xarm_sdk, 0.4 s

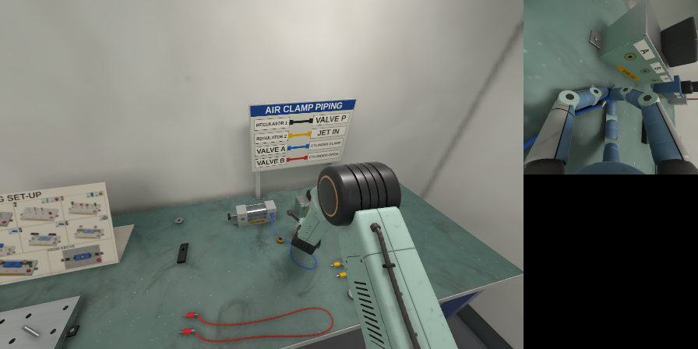R 609 -156 868, 71 -45 -54, -24 -88 41, 8, tips 0 -13 146, 7 4 143, -12 9 146. Base. Head -13 33. Camera 60 190 1528, 81 -19 -55, -23 -97 0
arm.set_servo_cartesian([609.1, -155.6, 867.6, 142.5, -47.0, 13.8])
arm.set_gripper_position(47)
arm.move_thumb(0.0, -13.2, 145.6)
arm.move_index(6.6, 3.8, 142.9)
arm.move_middle(-12.0, 9.0, 145.7)
base.move(0.0, 0.0, 0.0)
head.move(-13.3, 33.5)

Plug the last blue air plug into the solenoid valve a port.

arm.set_servo_cartesian([609.9, -155.8, 888.4, 142.5, -47.0, 13.9])
arm.set_gripper_position(0)
arm.move_thumb(0.0, -11.2, 145.7)
arm.move_index(9.6, 5.8, 144.9)
arm.move_middle(-11.0, 4.0, 144.7)
base.move(-0.1, 0.0, 0.0)
